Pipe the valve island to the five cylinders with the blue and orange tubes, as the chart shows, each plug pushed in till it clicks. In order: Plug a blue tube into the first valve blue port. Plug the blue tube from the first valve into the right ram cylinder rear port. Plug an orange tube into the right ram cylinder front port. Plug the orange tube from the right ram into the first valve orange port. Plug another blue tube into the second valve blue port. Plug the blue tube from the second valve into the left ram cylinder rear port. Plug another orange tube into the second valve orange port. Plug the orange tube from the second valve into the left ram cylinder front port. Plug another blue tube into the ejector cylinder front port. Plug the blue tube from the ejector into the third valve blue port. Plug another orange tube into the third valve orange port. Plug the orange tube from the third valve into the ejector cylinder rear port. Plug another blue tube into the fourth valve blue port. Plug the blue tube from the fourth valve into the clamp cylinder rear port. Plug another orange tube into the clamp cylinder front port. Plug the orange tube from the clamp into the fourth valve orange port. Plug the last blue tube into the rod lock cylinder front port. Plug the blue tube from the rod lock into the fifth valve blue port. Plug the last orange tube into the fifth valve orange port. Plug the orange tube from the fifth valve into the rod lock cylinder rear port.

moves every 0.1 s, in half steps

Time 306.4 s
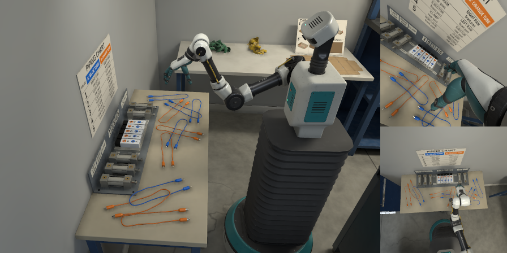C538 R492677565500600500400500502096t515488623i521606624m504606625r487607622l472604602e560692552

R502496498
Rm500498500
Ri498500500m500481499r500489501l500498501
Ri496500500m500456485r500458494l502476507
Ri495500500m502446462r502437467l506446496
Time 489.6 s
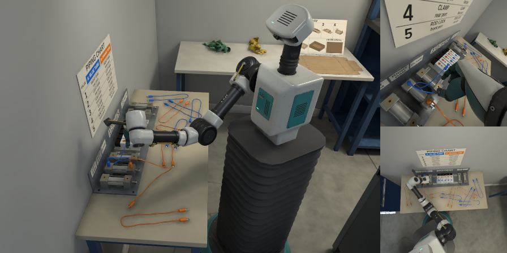C538 R438711490482598496480500598014t515526624i516567625m507543574r490540566l479539559e521696491

B496487500
hold
hold
hold
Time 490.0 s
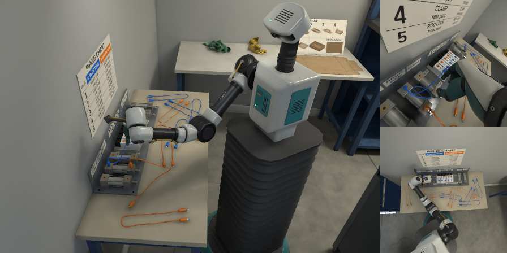C538 R438711493482598496480500598014t515526624i516567625m507543574r490540566l479539559e520696495

hold
hold
R502496504500492498500t500499500
R502494498502480496500
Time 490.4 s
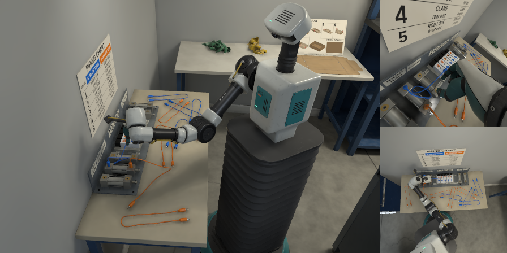C538 R438711493483598496478500598014t515526624i516567625m507543574r490540566l479539559e520696495

R503492494503460492500
R503492490507444487500
R505488487510430485500
R504486483512424485500
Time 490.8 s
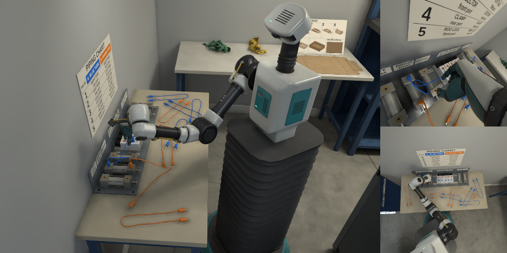C538 R438710491492600495446500584015t515526624i516567625m507543574r490540566l479539559e522699496

R508486481514422484500
R508486477517422486500
R509484475519422490500
R511486473519420492500
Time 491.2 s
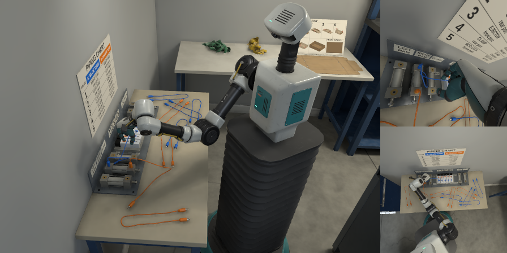C538 R439708487502600505410500544015t515526624i516567625m507543574r490540566l479539559e525701496

R513486470519420494500
R515488468520420498500
R517488468520420502500
R518490466521420504500
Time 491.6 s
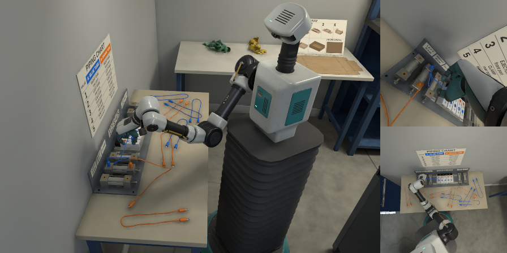C538 R441706482498598520400500491015t515526624i516567625m507543574r490540566l479539559e529702494

R518490466521422506500
R520492464521422508500
R520494464519420512500
R520494466515424512500
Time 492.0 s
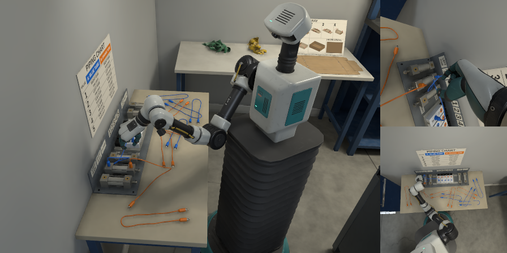C538 R444704475479594528420500440015t515526624i516567625m507543574r490540566l479539559e533704493

R515496476509448509500
hold
hold
R502498500500500500500
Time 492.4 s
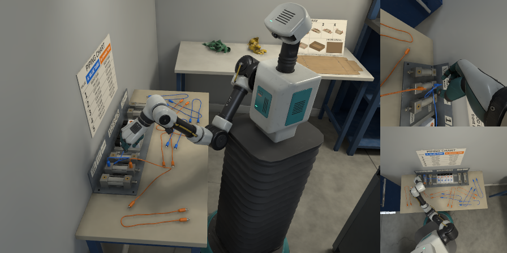C538 R445704472469592525436500423015t515526624i516567625m507543574r490540566l479539559e534705493

hold
hold
hold
R503504494502492500500
R504512485504480500500
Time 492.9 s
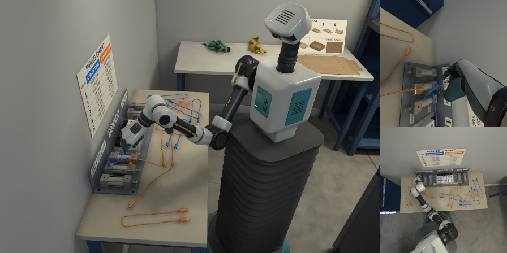C538 R445705471469592525438500421015t515526624i516567625m507543574r490540566l479539559e534706493

R505524475508460501500
R508530463508442503500
R511532455509428505500
R517526450507422509500
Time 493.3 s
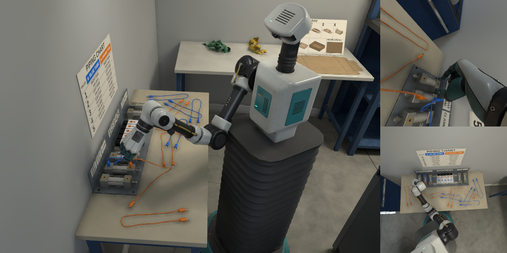C538 R446711464458589516475505403015t515526624i516567625m507543574r490540566l479539559e534707496

R520518447504418514500
R524514445498418516500
R528516445492420519500
R532528446488424521500
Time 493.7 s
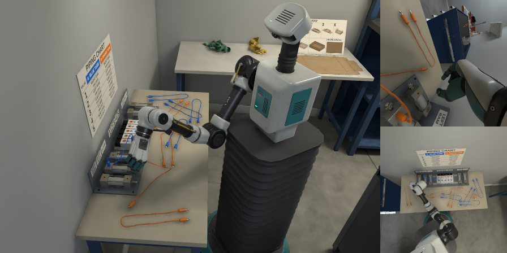C538 R450715452446583487528504404015t515526624i516567625m507543574r490540566l479539559e532708499

R532558448483428524500
R529588451481436524500
R518600460484454518500
R507594469487472511500
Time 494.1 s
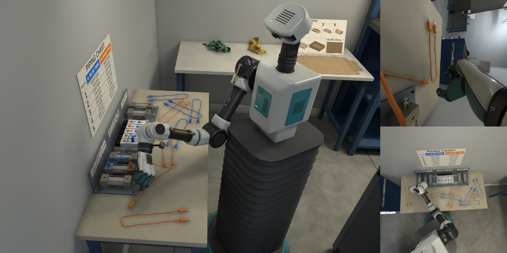C538 R454732442446573458562501422015t515526624i516567625m507543574r490540566l479539559e535712505

R498566480492488505500
R495542489
R497516492
hold
